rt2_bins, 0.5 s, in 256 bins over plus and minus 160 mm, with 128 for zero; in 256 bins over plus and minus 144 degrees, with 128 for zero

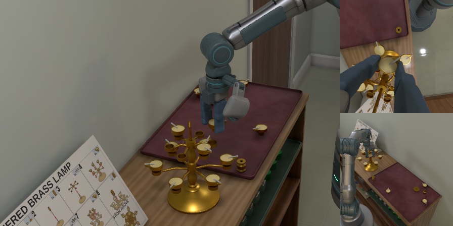R 556 203 1075, 0 0 -100, -66 75 0, 39. Base. Camera 515 1593 1961, 11 -85 -51, -99 -9 -6

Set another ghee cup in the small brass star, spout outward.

0 133 185 142 128 128 131 255 128 128 128
